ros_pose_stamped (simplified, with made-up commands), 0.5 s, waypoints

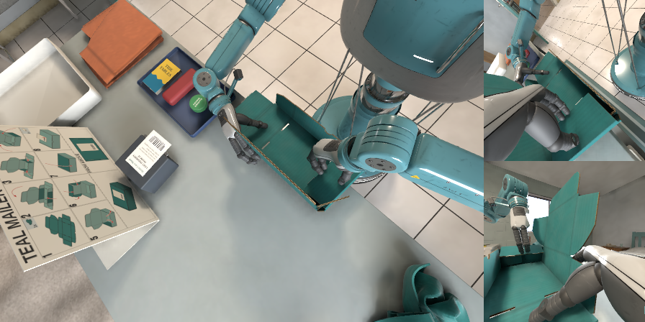R 483 -126 828, -27 75 -61, 72 57 39, 96, tips 30 -14 122, 20 102 125, 4 106 125. L 431 71 878, 15 32 -94, -3 95 32, 38, tips 13 -17 124, 21 -71 125, 4 -69 125. Base. Camera 621 91 1463, -10 -32 -94, -71 69 -15
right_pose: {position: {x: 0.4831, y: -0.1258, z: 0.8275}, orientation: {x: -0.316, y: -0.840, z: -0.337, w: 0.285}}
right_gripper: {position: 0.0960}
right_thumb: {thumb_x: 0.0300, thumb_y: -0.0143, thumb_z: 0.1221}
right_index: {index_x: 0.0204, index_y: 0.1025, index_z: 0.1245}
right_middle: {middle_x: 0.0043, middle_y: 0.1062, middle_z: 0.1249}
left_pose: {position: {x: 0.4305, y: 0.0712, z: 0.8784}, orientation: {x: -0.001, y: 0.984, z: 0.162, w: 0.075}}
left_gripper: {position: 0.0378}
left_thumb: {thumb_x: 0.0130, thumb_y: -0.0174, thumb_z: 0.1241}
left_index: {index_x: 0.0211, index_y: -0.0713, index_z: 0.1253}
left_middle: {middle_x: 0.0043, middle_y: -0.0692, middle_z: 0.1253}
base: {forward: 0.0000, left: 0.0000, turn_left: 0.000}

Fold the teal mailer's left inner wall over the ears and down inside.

right_pose: {position: {x: 0.4809, y: -0.1260, z: 0.8152}, orientation: {x: -0.306, y: -0.845, z: -0.345, w: 0.270}}
right_gripper: {position: 0.0957}
right_thumb: {thumb_x: 0.0008, thumb_y: -0.0177, thumb_z: 0.1178}
right_index: {index_x: 0.0213, index_y: 0.0958, index_z: 0.1266}
right_middle: {middle_x: 0.0043, middle_y: 0.1064, middle_z: 0.1249}
left_pose: {position: {x: 0.4323, y: 0.0772, z: 0.8576}, orientation: {x: 0.000, y: 0.985, z: 0.157, w: 0.069}}
left_gripper: {position: 0.0312}
left_thumb: {thumb_x: 0.0152, thumb_y: -0.0225, thumb_z: 0.1247}
left_index: {index_x: 0.0209, index_y: -0.0697, index_z: 0.1253}
left_middle: {middle_x: 0.0043, middle_y: -0.0696, middle_z: 0.1254}
base: {forward: 0.0002, left: 0.0002, turn_left: 0.000}
